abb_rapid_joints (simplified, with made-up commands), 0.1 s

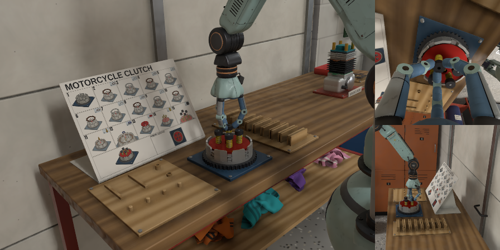R joints 2 27 111 0 37 -169, 455 -18 945, 0 0 -100, -97 23 0, 17, tips 0 -14 147, 16 10 146, -15 8 146. Torso joints 306. Base. Camera -214 694 1334, 72 -59 -37, -65 -75 -6
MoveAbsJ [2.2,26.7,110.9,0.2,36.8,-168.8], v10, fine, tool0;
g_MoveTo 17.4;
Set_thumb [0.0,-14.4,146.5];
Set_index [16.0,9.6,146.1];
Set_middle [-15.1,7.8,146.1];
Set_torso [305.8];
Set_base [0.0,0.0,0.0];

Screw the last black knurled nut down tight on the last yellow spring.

MoveAbsJ [2.1,26.6,111.2,0.2,36.6,-141.1], v20, fine, tool0;
g_MoveTo 2.4;
Set_thumb [0.0,-4.7,141.6];
Set_index [2.7,2.1,139.2];
Set_middle [-1.9,1.6,139.3];
